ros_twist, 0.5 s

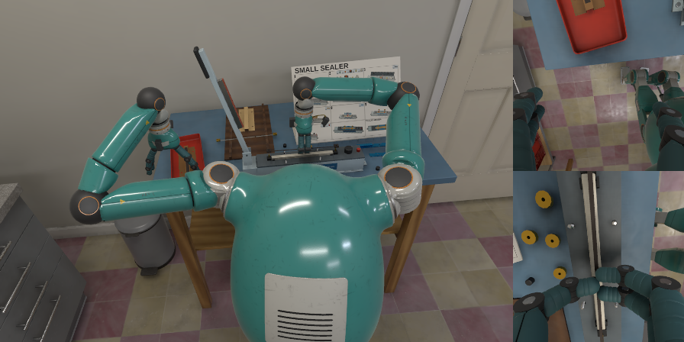R 386 12 94, -1 1 -100, -99 -15 1, 0, tips 0 -7 129, 12 5 130, -12 6 130. L 183 404 173, 0 0 -100, 0 -100 0, 126, tips 0 75 145, 12 -74 147, -12 -74 147. Base. Camera -551 11 826, 74 14 -66, 11 -99 -8

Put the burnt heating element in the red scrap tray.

right_twist: {linear: {x: 0.017, y: -0.026, z: 0.009}, angular: {x: 0.00, y: 0.00, z: -0.12}}
right_gripper: {position: 0.000}
right_thumb: {thumb_x: 0.000, thumb_y: 0.000, thumb_z: 0.000}
right_index: {index_x: 0.000, index_y: 0.000, index_z: 0.000}
right_middle: {middle_x: 0.000, middle_y: 0.000, middle_z: 0.000}
left_twist: {linear: {x: 0.000, y: 0.000, z: 0.000}, angular: {x: 0.00, y: 0.00, z: 0.00}}
left_gripper: {position: 0.126}
left_thumb: {thumb_x: 0.000, thumb_y: 0.000, thumb_z: 0.000}
left_index: {index_x: 0.000, index_y: 0.000, index_z: 0.000}
left_middle: {middle_x: 0.000, middle_y: 0.000, middle_z: 0.000}
cmd_vel: {linear: {x: 0.000, y: 0.000}, angular: {z: 0.000}}
